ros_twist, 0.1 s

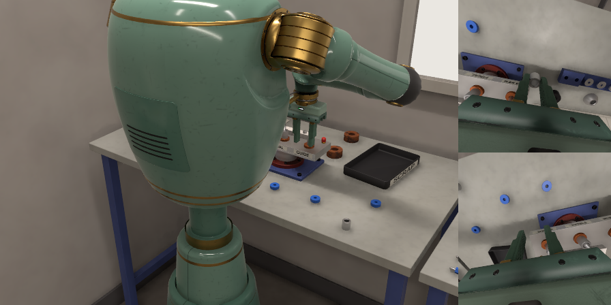R 356 -73 148, 1 0 -100, 0 100 0, 37. L 343 167 137, 0 0 -100, 0 100 0, 21. Base. Camera -816 -721 798, 70 55 -46, 61 -79 -3

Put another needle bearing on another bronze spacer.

right_twist: {linear: {x: -0.120, y: -0.190, z: -0.083}, angular: {x: 0.01, y: 0.02, z: 0.00}}
right_gripper: {position: 0.037}
left_twist: {linear: {x: 0.155, y: -0.084, z: 0.128}, angular: {x: 0.04, y: 0.00, z: 0.00}}
left_gripper: {position: 0.000}
cmd_vel: {linear: {x: 0.000, y: 0.000}, angular: {z: 0.00}}
